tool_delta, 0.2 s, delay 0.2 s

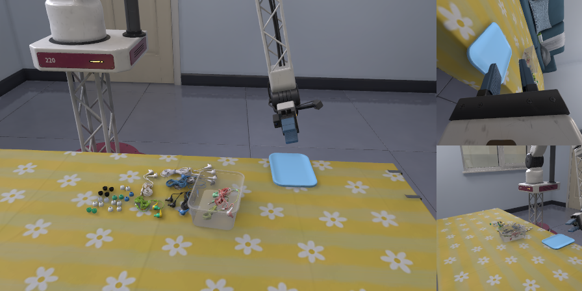R 231 489 952, -5 25 -97, -32 -92 -22, 36. Camera 558, 1 49 87, 100 -2 0

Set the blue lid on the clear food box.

R482444495483505467500
